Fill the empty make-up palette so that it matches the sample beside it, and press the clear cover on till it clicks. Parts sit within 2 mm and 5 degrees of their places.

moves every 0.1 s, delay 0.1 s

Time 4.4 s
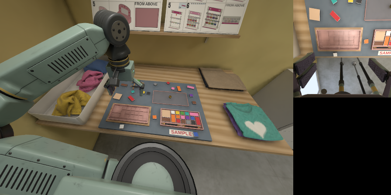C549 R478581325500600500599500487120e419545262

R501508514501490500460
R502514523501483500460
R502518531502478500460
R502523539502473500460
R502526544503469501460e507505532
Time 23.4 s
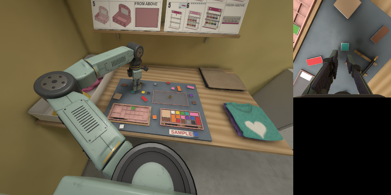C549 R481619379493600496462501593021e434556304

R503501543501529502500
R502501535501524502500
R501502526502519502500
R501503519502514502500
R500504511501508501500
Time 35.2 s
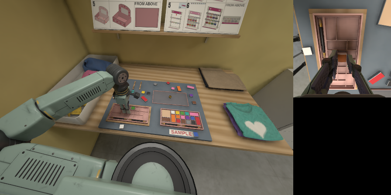C549 R471622333501600500512500599023e414561262

hold
hold
R500504500
R499507500
R500508500
R500507500
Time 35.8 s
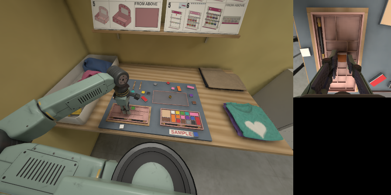C549 R471625333501600500512500599023e414562262

R500504500
hold
hold
R500500500500500500510
R500500500500500500506
hold
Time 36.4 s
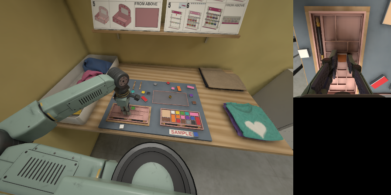C549 R471626333500600500512500599024e414563262

hold
R500499500
R500490500
R501482501500500500503
R508484505
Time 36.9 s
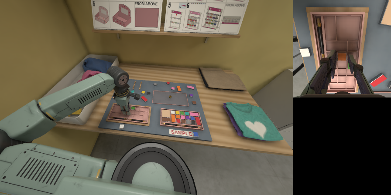C549 R471623333500600500512500599030e414562262

R516491511499501500500
R528495519499502500500
R537497525500502500500
R548498532500503500500
R554499537500503500500
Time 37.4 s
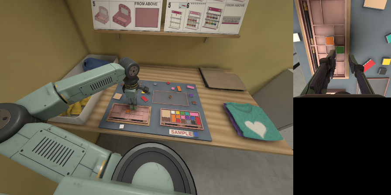C549 R484619342500600499515501599033e418558276

R556500538501503500500
R558500539501504500500
R556500538501504500500
R558500539501504500500
R557500539501503500500
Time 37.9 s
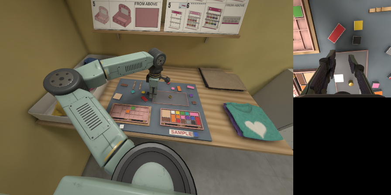C549 R514619362500600499521501598033e438556308

R556500538501503500500
R551501535501503500500
R546501531501503499500
R536502525501502499500
R526504519501502500500
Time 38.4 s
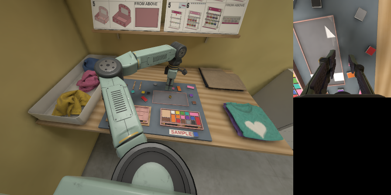C549 R542619380500600498527502596033e465558329

R516506512
R509507507
R503507504
R501506502
R500504500
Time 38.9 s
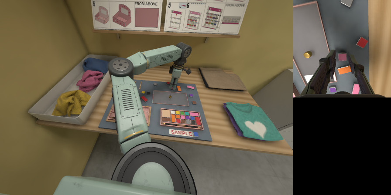C549 R548622385499600499528501596033e475561333

hold
hold
hold
R499504501501499499500
R498507501
R498509501
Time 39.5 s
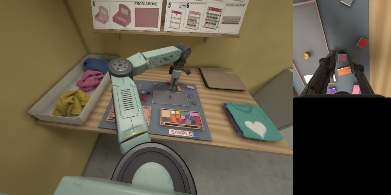C549 R548623385500600500527500596033e474561333

R499508500500499500500
R500506500
R500504500
hold
hold
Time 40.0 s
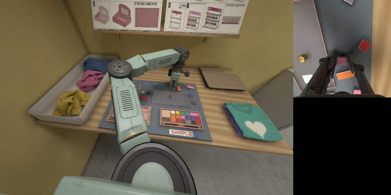C549 R548627385500600500526500597033e473563333

hold
R500500500500500500467
hold
hold
hold
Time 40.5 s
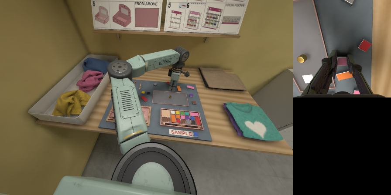C549 R548627385500600500526500597024e473563333

hold
hold
R500494500
R500485500
R496481497
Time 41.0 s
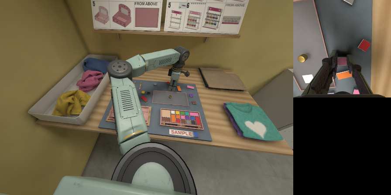C549 R548624385500600500526500597023e474561333

R489485492
R479490485500499500500
R470494478500498500500
R460496471499497500500
R452497465499497500500
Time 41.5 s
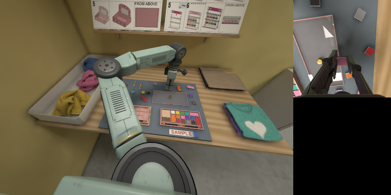C549 R537619378500600501524499597023e464558328

R448498462499497500500
R447499461499497500500
R447500461498497500500e453502456
R446501460498497500500
R446501460499497500500
